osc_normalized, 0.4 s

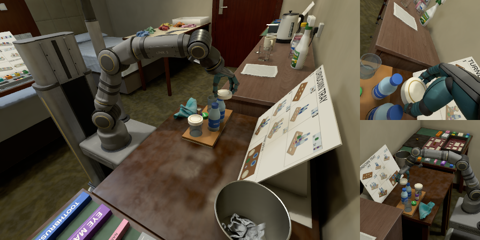R 515 207 174, 0 0 -100, 62 79 0, 53, tips 13 8 104, 18 74 106, 3 74 105. Base. Camera 687 -379 481, -44 69 -58, 86 50 -7

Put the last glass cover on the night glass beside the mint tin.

[-0.348, 0.459, -0.138, 0.008, 0.004, -0.135, 0.05, 0.000, 0.000, 0.000, 0.000, 0.000, 0.000, 0.000, 0.000, 0.000, 0.000, 0.000, 0.000]
